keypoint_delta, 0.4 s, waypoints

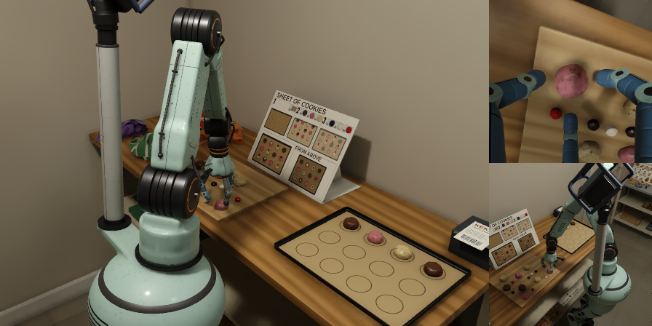R -93 741 1262, -1 100 -1, -45 0 90, 62, tips 0 -39 147, 34 20 147, -34 20 146. Base. Camera 797, -1 44 90, 100 2 0

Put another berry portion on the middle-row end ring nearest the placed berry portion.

R499524501494500515509499485t500509500i491495500m507495500 B499500500
